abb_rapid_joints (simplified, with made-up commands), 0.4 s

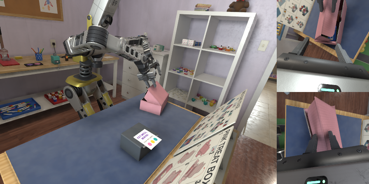R joints 110 25 -119 104 -94 37 -12, 485 0 149, 34 42 -84, 93 -1 37, 33. L joints 108 64 -120 127 -121 28 -21, 457 137 171, 56 -54 -63, -75 0 -66, 80. Torso joints 341. Base. Camera 737 -869 494, -33 85 -41, 91 41 11
T_ROB_R: MoveAbsJ [110.3,25.5,-118.9,104.5,-93.9,37.4,-11.7], v10, fine, tool0;
T_ROB_R: g_MoveTo 33.4;
T_ROB_L: MoveAbsJ [108.0,64.3,-120.1,127.2,-121.2,27.7,-21.1], v10, fine, tool0;
T_ROB_L: g_MoveTo 80.4;
Set_torso [341.4];
Set_base [0.0,0.0,0.0];

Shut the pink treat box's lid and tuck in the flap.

T_ROB_R: MoveAbsJ [105.0,26.8,-121.0,115.4,-135.4,40.9,17.7], v150, fine, tool0;
T_ROB_R: g_MoveTo 32.6;
T_ROB_L: MoveAbsJ [108.3,64.5,-120.2,127.3,-120.5,27.8,-21.8], v10, fine, tool0;
Set_torso [342.4];
Set_base [0.0,-0.1,0.0];
